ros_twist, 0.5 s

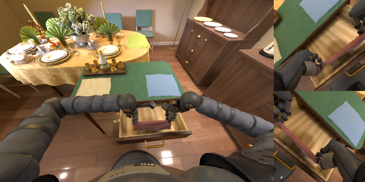R 322 -222 817, -45 1 -89, 89 12 -45, 0, tips 14 41 123, 24 49 125, 5 50 127, -13 47 122, -28 49 109. L 329 -19 825, -46 1 -89, -88 13 45, 0, tips 18 -49 121, 24 -60 125, 5 -35 119, -10 -43 56, -22 -42 51. Base. Head -6 50. Camera 127 -8 1349, 64 -7 -77, -11 -99 0

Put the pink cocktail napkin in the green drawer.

right_twist: {linear: {x: 0.032, y: 0.000, z: -0.040}, angular: {x: 0.00, y: -0.14, z: 0.00}}
right_gripper: {position: 0.000}
right_thumb: {thumb_x: 0.000, thumb_y: 0.000, thumb_z: 0.000}
right_index: {index_x: 0.000, index_y: 0.000, index_z: 0.000}
right_middle: {middle_x: 0.000, middle_y: 0.000, middle_z: 0.000}
right_ring: {ring_x: 0.000, ring_y: 0.000, ring_z: 0.000}
right_little: {little_x: 0.000, little_y: 0.000, little_z: 0.000}
left_twist: {linear: {x: 0.030, y: -0.001, z: -0.042}, angular: {x: 0.01, y: -0.13, z: 0.00}}
left_gripper: {position: 0.000}
left_thumb: {thumb_x: 0.000, thumb_y: 0.000, thumb_z: 0.000}
left_index: {index_x: 0.000, index_y: 0.000, index_z: 0.000}
left_middle: {middle_x: 0.000, middle_y: 0.000, middle_z: 0.000}
left_ring: {ring_x: 0.000, ring_y: 0.000, ring_z: 0.000}
left_little: {little_x: 0.000, little_y: 0.000, little_z: 0.000}
cmd_vel: {linear: {x: 0.000, y: 0.000}, angular: {z: 0.000}}
head: {pan: 0.00, tilt: 0.00}
